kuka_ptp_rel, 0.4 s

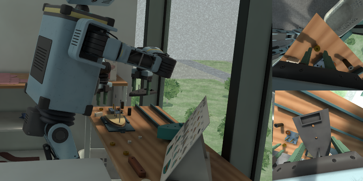R joints 86 10 -84 96 74 -95 -119, 402 22 958, 1 0 -100, 39 -92 0, 88. L joints 76 59 -102 134 54 -76 9, 263 234 846, 0 1 -100, 95 30 0, 38. Torso joints 497. Base. Camera -567 -1698 1394, 47 86 -21, 88 -47 6

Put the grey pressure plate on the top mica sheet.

R: PTP_REL {A1 1.00, A2 5.06, A3 -1.13, A4 19.72, A5 2.87, A6 -2.33, A7 -9.05}
R: GRIP(74.5)
L: PTP_REL {A1 -0.04, A2 -0.02, A3 -0.02, A4 -0.08, A5 0.02, A6 0.05, A7 -0.05}
